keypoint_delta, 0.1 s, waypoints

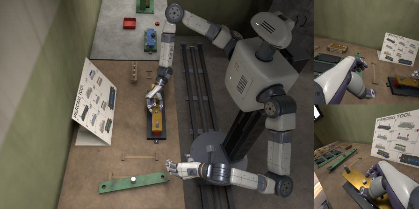R 44 1112 825, 26 68 -69, -93 -1 -36, 19, tips 16 24 124, 15 71 125, 6 43 70, -10 40 62, -22 40 56. L 136 1022 486, -28 65 71, 93 0 36, 70, tips 15 -4 124, 21 -90 125, 4 -90 126, -13 -89 122, -28 -92 108. Base. Camera 1219, 3 79 61, 100 -4 0

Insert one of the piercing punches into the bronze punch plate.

R499490504496500498505500501t499505499i500496499m500501504r500500503l501499504 L499499501506502499497502497t500500500r500500500l500501501 B500500500
